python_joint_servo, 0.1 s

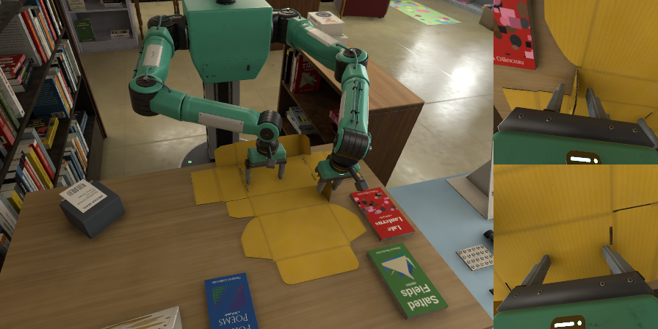R joints 85 13 -94 78 -94 84 -115, 637 2 15, 0 0 -100, 0 -100 0, 100. L joints 90 15 -100 45 104 -93 29, 749 170 44, -21 -2 -98, 0 -100 2, 40. Torso joints 515. Base. Camera 1338 -257 750, -71 20 -67, 25 97 3
right.servo_j([1.491, 0.234, -1.640, 1.365, -1.634, 1.466, -2.002])
right.gripper.move(0.100)
left.servo_j([1.573, 0.268, -1.754, 0.788, 1.821, -1.615, 0.504])
left.gripper.move(0.040)
torso.move(0.515)
base.move(0.000, 0.000, 0.000)

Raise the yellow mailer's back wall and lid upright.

right.servo_j([1.466, 0.232, -1.654, 1.354, -1.645, 1.445, -2.013])
left.servo_j([1.567, 0.250, -1.761, 0.744, 1.809, -1.622, 0.480])
torso.move(0.514)
